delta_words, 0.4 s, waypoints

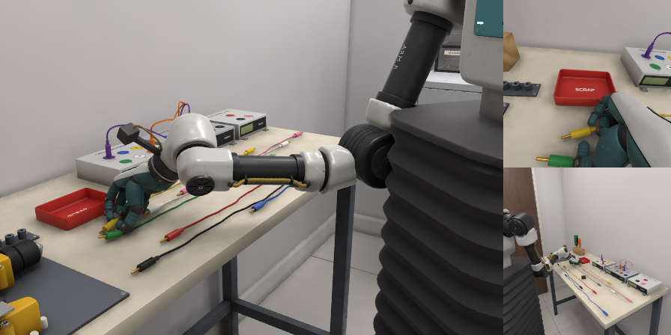R -246 390 796, -39 87 -29, -60 0 80, 15, tips 18 26 106, 17 67 108, 6 44 74, -10 40 66, -22 39 59. Base. Camera 390, 0 33 94, 100 1 0

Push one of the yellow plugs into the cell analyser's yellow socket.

R right 5 down 2 near 4 ccw 19t499500500i500500500m500500500r500500500l500500500 B500500500
